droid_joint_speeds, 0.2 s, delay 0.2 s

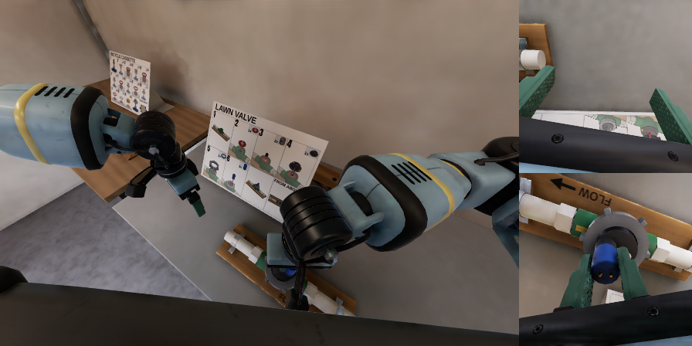R joints 111 22 -95 134 -96 88 -72, 289 -54 136, -1 0 -100, -6 100 0, 27. L joints 139 46 -124 119 -82 69 -154, 431 223 151, 0 0 -100, 65 76 0, 107. Torso joints 426. Base. Head 5 48. Camera 182 7 553, 67 6 -74, 9 -100 0

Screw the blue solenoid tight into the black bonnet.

[-0.10, 0.01, 0.09, 0.00, -0.03, 0.09, 1.82, 1.00, 0.00, 0.00, 0.00, 0.00, 0.00, 0.00, 0.00, 0.03, 0.000, 0.000, 0.000, 0.00, 0.00, 0.00]
